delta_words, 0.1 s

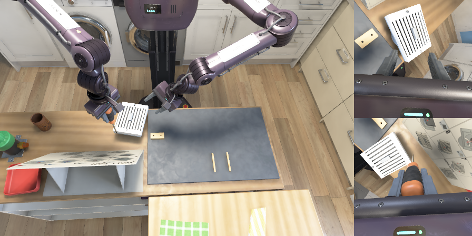R -219 715 404, 0 100 0, -55 0 -84, 29. L -69 792 502, -64 77 5, -64 -56 53, 58. Base. Camera 1000, 4 87 49, 100 -4 0

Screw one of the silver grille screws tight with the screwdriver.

R right 1 down 1 tipaway 0 close 29 L left 13 down 13 away 1 tipnear 9 cw 11 tipleft 2 B500500500
